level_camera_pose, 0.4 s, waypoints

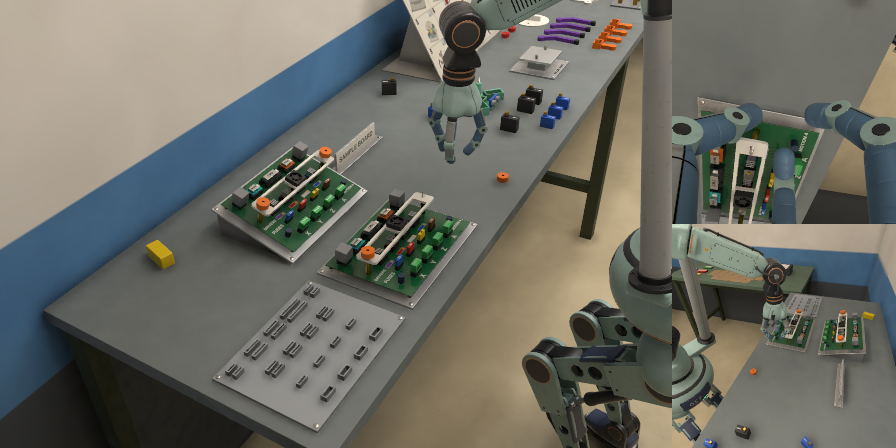R 196 699 1199, -1 100 0, 64 1 -77, 38, tips 0 -27 147, 23 13 146, -23 14 146. Base. Camera 820, -3 59 81, 100 6 0
R549675550499600500564501423038t500500500i500500500m500500500 B500500500

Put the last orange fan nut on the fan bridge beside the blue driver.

R577688569499600500552501414038m500501500
